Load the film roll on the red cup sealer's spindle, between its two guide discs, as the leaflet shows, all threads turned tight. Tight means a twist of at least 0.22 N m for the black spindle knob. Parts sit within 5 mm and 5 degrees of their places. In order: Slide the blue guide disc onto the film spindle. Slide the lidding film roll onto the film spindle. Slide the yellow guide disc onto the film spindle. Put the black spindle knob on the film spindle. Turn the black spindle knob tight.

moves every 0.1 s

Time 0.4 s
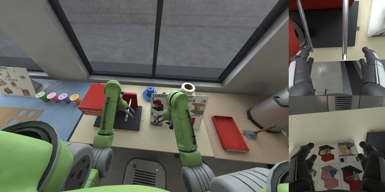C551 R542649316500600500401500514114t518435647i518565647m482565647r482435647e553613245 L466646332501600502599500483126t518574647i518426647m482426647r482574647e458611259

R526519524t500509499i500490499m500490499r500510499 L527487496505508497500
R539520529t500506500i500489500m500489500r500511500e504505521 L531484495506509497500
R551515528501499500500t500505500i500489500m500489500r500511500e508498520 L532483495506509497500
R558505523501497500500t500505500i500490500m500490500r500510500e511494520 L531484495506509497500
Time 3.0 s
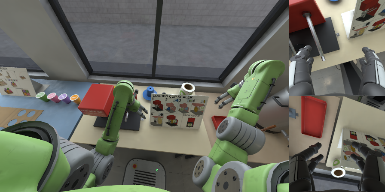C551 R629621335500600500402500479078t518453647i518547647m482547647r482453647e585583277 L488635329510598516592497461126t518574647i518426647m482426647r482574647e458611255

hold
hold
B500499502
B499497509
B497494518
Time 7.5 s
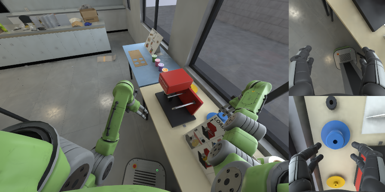C551 R659659341499600499406499467078t518453647i518547647m482547647r482453647e604595287 L488635329510598516592497461126t518574647i518426647m482426647r482574647e458611255

R502522499
R500514499
R499506499
hold
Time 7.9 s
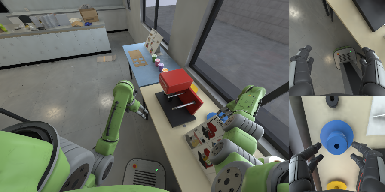C552 R660666341500600499406500467078t518453647i518547647m482547647r482453647e605598287 L488635329510598516592497461126t518574647i518426647m482426647r482574647e458611255

hold
hold
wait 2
R498497500
hold
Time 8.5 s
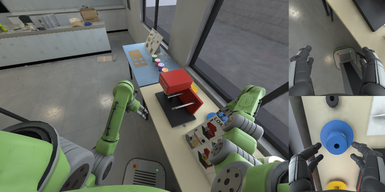C551 R660666341500600500406500467078t518453647i518547647m482547647r482453647e605598287 L488635329510598516592497461126t518574647i518426647m482426647r482574647e458611255

R499498499
hold
hold
R500502496
R500506494
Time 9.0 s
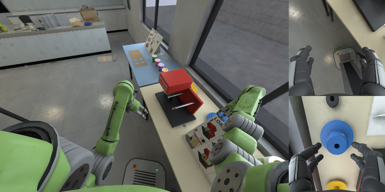C551 R660666341500600500406500467078t518453647i518547647m482547647r482453647e605598287 L488635329510598516592497461126t518574647i518426647m482426647r482574647e458611255

R500510495
R499512497
R499511498
R499509499501500500500t500503500i500498500m500498500r500502500
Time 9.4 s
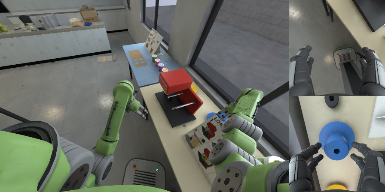C551 R661671340500600500406500467078t518453647i518547647m482547647r482453647e605600286 L488635329510598516592497461126t518574647i518426647m482426647r482574647e458611255

R499507499t500504500i500495500m500495500r500505500
R498506499t500516498i500477497m500477497r500524497
R498503499500500500500t500503500i500498500m500498500r500503500
Rt500498500
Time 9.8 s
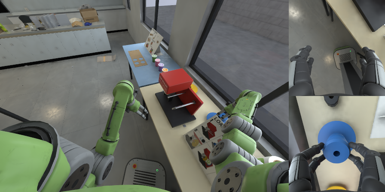C551 R661674340500600500406500467062t518461647i518539646m482538646r482461646e605601286 L488635329510598516592497461126t518574647i518426647m482426647r482574647e458611255

R499500499t500496500i500505500m500505500r500496500
Rt500503500i500497500m500497500r500499500
Rt500505500
Rt500505500i500495500m500495500
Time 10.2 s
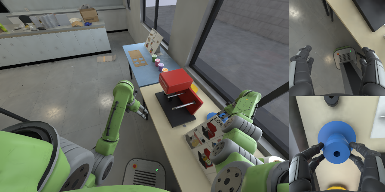C552 R660674340500600500406500467064t518460647i518540647m482540647r482457647e605600286 L488635329510598516592497461126t518574647i518426647m482426647r482574647e458611255

Rt500501500i500499500m500499500r500501500
Rt500515497i500479496m500479496r500522497
Rt500530492i500459487m500459487r500542488
Rt500540485i500447476m500448476r500552478
hold
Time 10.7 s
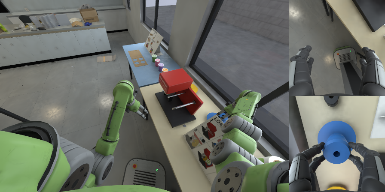C552 R660674340500600500406500467057t520464646i518537646m482536646r482463646e605601286 L488635329510598516592497461126t518574647i518426647m482426647r482574647e458611255

Rt499537486
Rr500549479
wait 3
R498497499
hold
hold
R499497499
hold
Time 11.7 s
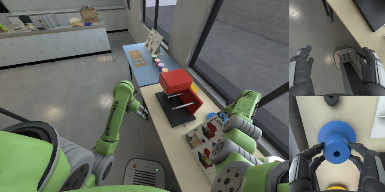C552 R660674340500600500406500467057t520464646i518537646m482536646r482463646e605601286 L488635329510598516592497461126t518574647i518426647m482426647r482574647e458611255

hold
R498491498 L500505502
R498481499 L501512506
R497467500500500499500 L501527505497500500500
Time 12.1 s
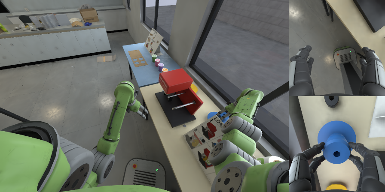C551 R660669340500600500406500467057t520464646i518537646m482536646r482463646e605600286 L489639330510598516592497461126t518574647i518426647m482426647r482574647e458613256

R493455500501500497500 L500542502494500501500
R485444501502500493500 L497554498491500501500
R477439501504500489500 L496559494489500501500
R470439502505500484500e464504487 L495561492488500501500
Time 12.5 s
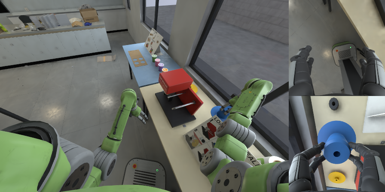C552 R655650340510599504406510467057t520464646i518537646m482536646r482463646e597601282 L488659329508600503592493462126t518574647i518426647m482426647r482574647e458620257

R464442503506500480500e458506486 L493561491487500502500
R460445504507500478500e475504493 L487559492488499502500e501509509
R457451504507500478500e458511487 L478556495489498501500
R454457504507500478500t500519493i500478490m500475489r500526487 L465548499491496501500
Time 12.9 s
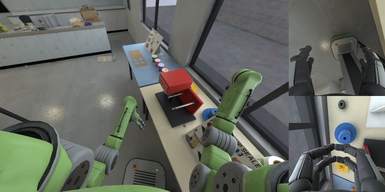C551 R639625343542589515416545471000t518491638i518501634m482504635r482494637e580605276 L482687326506598483593488466126t518574647i518426647m482426647r482574647e459625261

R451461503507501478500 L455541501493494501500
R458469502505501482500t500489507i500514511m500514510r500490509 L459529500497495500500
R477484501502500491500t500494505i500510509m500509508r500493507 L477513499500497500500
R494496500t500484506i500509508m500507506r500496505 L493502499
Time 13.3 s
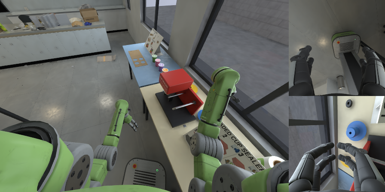C551 R627614344559578521427563474008t519485646i518510645m482511645r482487646e568609271 L469697327507597478595487472126t518574647i518426647m482426647r482574647e459628263

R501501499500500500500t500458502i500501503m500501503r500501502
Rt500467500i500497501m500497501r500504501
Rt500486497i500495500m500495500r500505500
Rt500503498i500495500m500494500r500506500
